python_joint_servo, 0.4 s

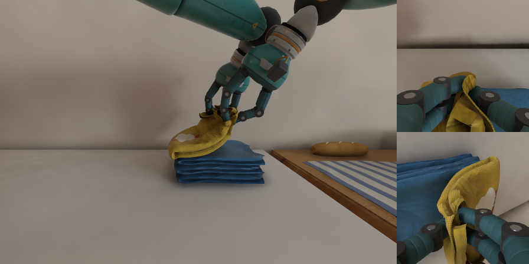R joints 116 73 -83 113 96 -46 -23, 546 -68 956, 32 53 -79, -9 84 53, 2, tips 0 -17 145, 12 2 146, -12 1 146. L joints 128 7 -88 38 -112 90 -32, 682 -48 957, 51 37 -77, 11 -92 -37, 0, tips 0 12 144, 12 -2 146, -12 -5 145. Torso joints 395. Base. Head 0 10. Camera 190 0 978, 99 0 -17, 0 -100 0
right.servo_j([2.024, 1.277, -1.446, 1.972, 1.678, -0.796, -0.399])
right.gripper.move(0.002)
right.move_thumb(0.000, -0.017, 0.145)
right.move_index(0.012, 0.002, 0.146)
right.move_middle(-0.012, 0.001, 0.146)
left.servo_j([2.232, 0.129, -1.537, 0.656, -1.950, 1.563, -0.563])
left.gripper.move(0.000)
left.move_thumb(0.000, 0.012, 0.144)
left.move_index(0.012, -0.002, 0.146)
left.move_middle(-0.012, -0.005, 0.145)
torso.move(0.395)
base.move(0.000, 0.000, 0.000)
head.move(0.000, 0.171)

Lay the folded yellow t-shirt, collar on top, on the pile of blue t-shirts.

right.servo_j([1.936, 1.335, -1.446, 1.996, 1.658, -0.686, -0.440])
right.gripper.move(0.000)
right.move_thumb(0.000, -0.002, 0.138)
right.move_index(0.012, -0.009, 0.140)
right.move_middle(-0.012, -0.012, 0.139)
left.servo_j([2.206, 0.035, -1.571, 0.548, -1.987, 1.514, -0.572])
left.move_thumb(0.000, -0.002, 0.137)
left.move_index(0.012, 0.008, 0.141)
left.move_middle(-0.012, 0.004, 0.140)
torso.move(0.396)
head.move(0.000, 0.172)
